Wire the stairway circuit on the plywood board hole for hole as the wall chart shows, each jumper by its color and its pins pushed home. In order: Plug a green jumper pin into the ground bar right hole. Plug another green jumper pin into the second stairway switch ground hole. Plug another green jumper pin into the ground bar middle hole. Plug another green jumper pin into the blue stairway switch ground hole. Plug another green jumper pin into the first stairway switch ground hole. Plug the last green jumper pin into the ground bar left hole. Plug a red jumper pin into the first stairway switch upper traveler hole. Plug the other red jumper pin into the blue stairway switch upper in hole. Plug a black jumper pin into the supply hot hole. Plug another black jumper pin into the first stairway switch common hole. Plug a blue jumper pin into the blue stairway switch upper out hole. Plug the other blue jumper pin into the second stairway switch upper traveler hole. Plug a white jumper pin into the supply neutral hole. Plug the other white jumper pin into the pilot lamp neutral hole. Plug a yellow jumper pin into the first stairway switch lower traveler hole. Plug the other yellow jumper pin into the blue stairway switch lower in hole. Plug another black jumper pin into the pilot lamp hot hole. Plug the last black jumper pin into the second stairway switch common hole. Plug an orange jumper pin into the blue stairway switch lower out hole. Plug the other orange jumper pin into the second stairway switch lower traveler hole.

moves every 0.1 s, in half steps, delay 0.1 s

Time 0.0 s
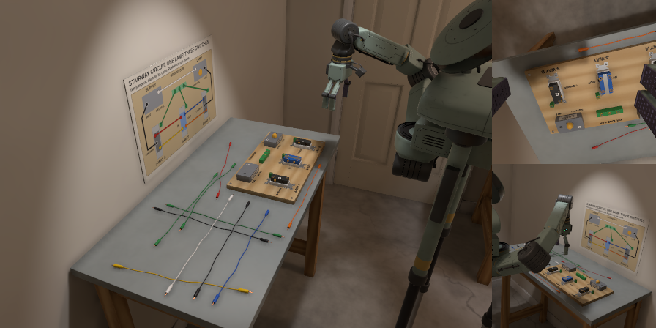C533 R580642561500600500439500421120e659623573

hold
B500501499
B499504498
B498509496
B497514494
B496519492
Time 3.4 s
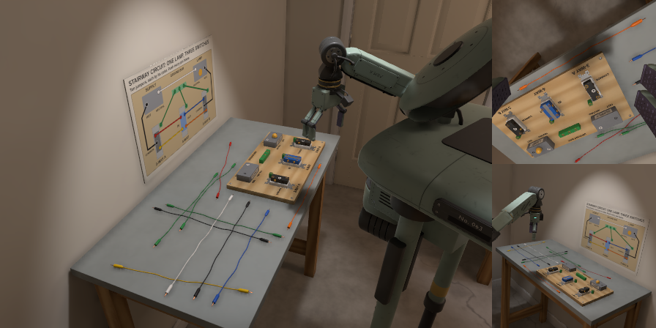C533 R560642507500600500419500442120e639623496

hold
hold
E487494
E464483
E443472
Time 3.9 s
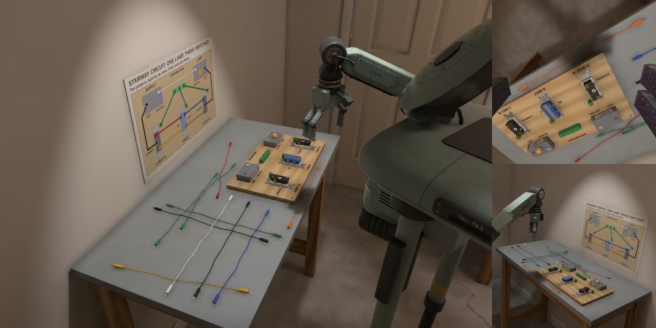C533 R560642507500600500419500442120e639623496

E440471
E458479
hold
hold
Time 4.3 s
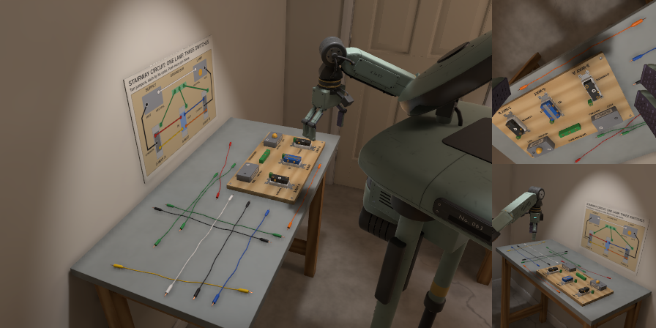C533 R560642507500600500419500442120e639623496

hold
hold
hold
hold
R492502499500506500460e494500505
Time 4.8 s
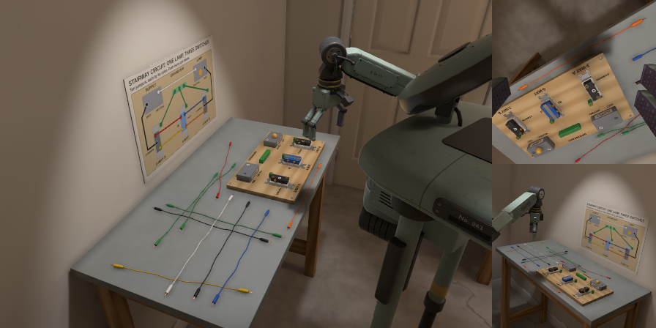C533 R560642507500600500419500442120e639623496

R483506498500514500460e489500509
R471510495500526500460e480496513
R459514494500534500460e473490514
R445518492500544500460e466486514
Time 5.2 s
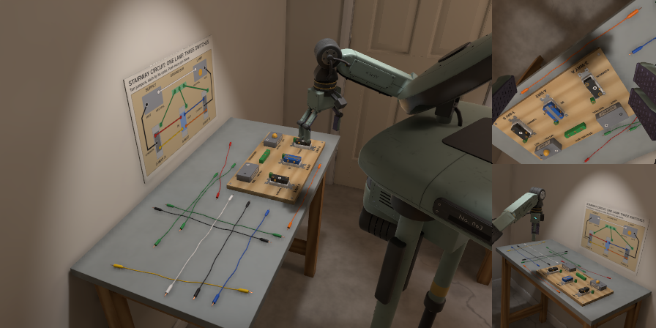C533 R555643506500600500412500453107e636622497

R440522491500552500460e460486517
R436522489500556500460e457476511
R436522489501554502460e456478512
R437522491501552502460e452496523
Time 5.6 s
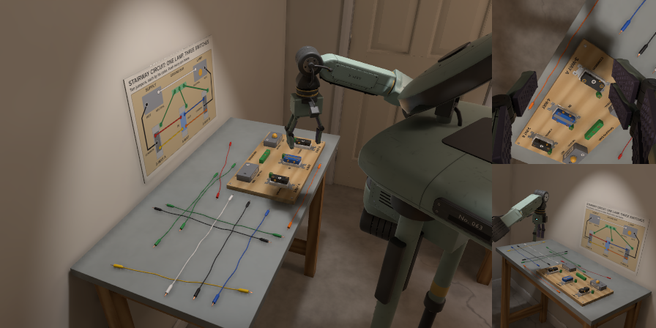C533 R542648504501600500401501489070e628618500

R435522492500554503460e442510533
R435522492500554503460e440516534
R436522489500556500468e440506527
R436522489500556500500e439506523
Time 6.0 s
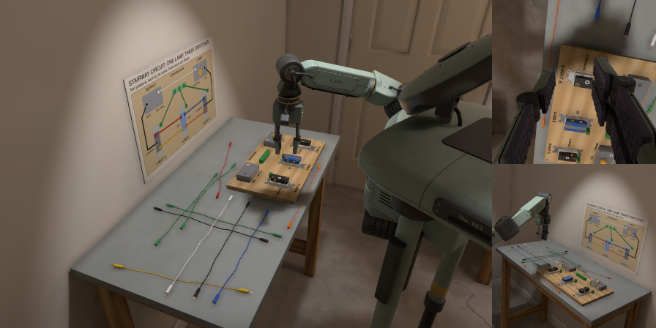C533 R527653502501600500405501533030e613619507

R434520491501554502500e437516527
R436520489501554502500e439516523
R436520487501554502500e440510517
R437516481501556502500e439506513
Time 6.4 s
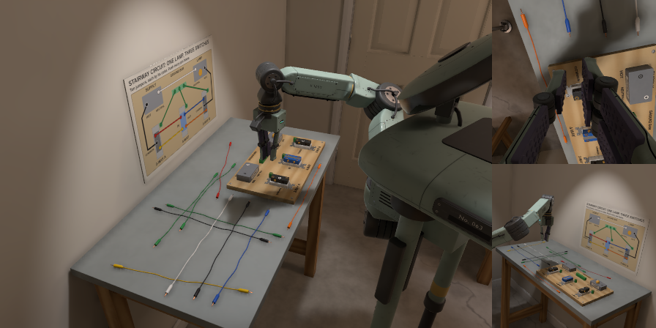C533 R514657500501600500425500567016e599621511

R439514474500556503500e437508511
R441510470500554503500e438506505
R441508467500554500500e436506502
R440504466500556500500e433504499
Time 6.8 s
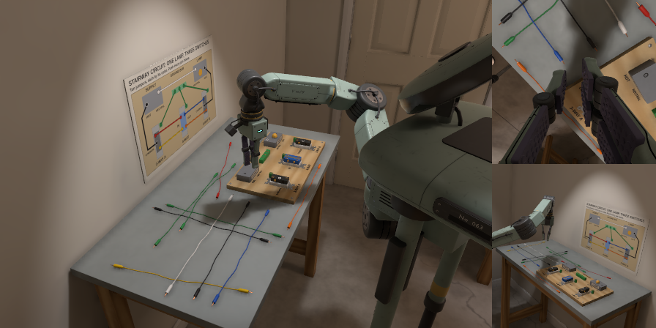C533 R501659494500600500458500591016e586622513

R442506465501554502500e440496491
R442506465501554502500e438502493
R443506463500554500500e439502490
R442506465498554501500e439500487
